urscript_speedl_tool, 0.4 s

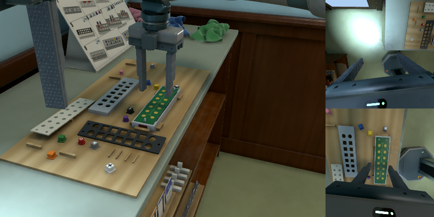R -14 385 775, 0 100 0, 90 0 -43, 66. L -134 175 259, 0 100 0, 19 0 98, 128. Base. Camera 459, 1 50 87, 100 -1 0

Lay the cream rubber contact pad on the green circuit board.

speedl(in_tool([-0.077, -0.097, -0.002, -0.03, 0.03, 1.61]), a=5) # right
rq_move(123) # right
speedl(in_tool([0.000, 0.000, 0.000, 0.00, 0.00, 0.00]), a=5) # left
rq_move(0) # left
set_base([0.000, 0.000, 0.000])
